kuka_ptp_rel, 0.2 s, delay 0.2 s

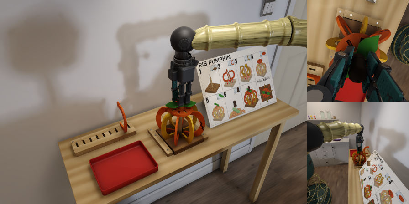R joints 125 26 67 88 122 86 151, 777 -46 209, -1 0 -100, -99 11 1, 26. Torso joints 440. Camera 194 457 730, 69 -44 -58, -56 -83 -3

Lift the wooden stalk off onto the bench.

PTP_REL {A1 -2.18, A2 0.55, A3 3.32, A4 -0.01, A5 -2.33, A6 1.99, A7 -21.04}
GRIP(0.5)
